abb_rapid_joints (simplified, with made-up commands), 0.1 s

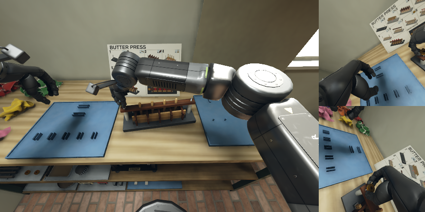R joints 107 -6 -90 75 75 -61 40, 502 215 140, 0 0 -100, 69 73 0, 19, tips 16 28 124, 24 60 126, 6 64 125, -10 41 60, -21 40 54. L joints 92 87 -52 121 78 -92 45, 417 415 238, 0 0 -100, -97 -26 0, 26, tips 15 -26 124, 24 -67 126, 7 -68 125, -10 -40 66, -21 -39 60. Torso joints 192. Base. Head 6 37. Camera 154 12 497, 69 8 -72, 10 -100 -1
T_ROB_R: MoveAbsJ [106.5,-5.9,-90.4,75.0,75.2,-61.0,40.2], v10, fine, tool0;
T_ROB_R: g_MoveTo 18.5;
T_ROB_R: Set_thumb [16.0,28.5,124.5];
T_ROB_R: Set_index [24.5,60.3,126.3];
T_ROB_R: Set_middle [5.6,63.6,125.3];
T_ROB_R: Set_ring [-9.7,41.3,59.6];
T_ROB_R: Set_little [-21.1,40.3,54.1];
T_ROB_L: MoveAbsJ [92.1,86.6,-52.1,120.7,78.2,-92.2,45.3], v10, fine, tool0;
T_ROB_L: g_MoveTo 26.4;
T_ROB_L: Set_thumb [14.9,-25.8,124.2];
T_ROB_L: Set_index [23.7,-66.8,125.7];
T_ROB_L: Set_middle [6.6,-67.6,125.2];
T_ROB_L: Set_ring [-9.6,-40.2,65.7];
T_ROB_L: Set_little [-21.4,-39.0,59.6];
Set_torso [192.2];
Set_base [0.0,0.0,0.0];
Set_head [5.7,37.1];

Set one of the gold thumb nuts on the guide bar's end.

T_ROB_R: MoveAbsJ [106.0,-5.9,-90.8,75.2,74.6,-60.6,40.5], v40, fine, tool0;
T_ROB_R: g_MoveTo 3.6;
T_ROB_R: Set_thumb [17.3,35.4,123.7];
T_ROB_R: Set_index [22.9,56.0,125.0];
T_ROB_R: Set_middle [6.4,60.6,124.2];
T_ROB_R: Set_ring [-10.5,42.0,58.7];
T_ROB_R: Set_little [-20.7,40.4,54.3];
T_ROB_L: g_MoveTo 26.2;
T_ROB_L: Set_thumb [14.9,-25.0,124.3];
T_ROB_L: Set_index [23.6,-66.6,125.3];
T_ROB_L: Set_middle [6.6,-67.7,125.2];
T_ROB_L: Set_ring [-9.7,-40.3,65.7];
T_ROB_L: Set_little [-21.3,-39.0,58.9];
